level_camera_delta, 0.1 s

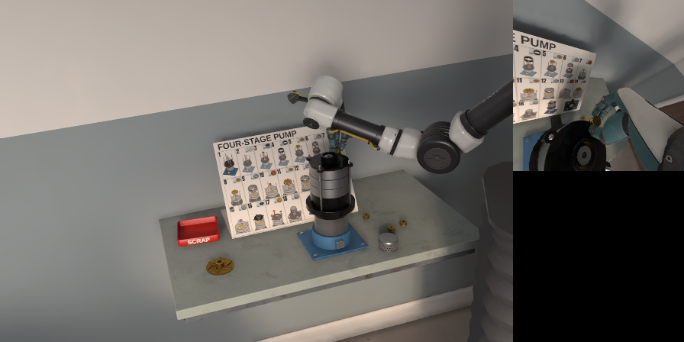R 174 600 1390, -1 100 0, 48 0 88, 16, tips 15 31 125, 24 62 125, 6 62 126, -10 40 66, -21 39 60. Base. Camera 880, -4 43 90, 100 9 0

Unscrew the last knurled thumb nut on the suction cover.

R500500501500482500484t501512496i499496498m500494497r500500498l500500498
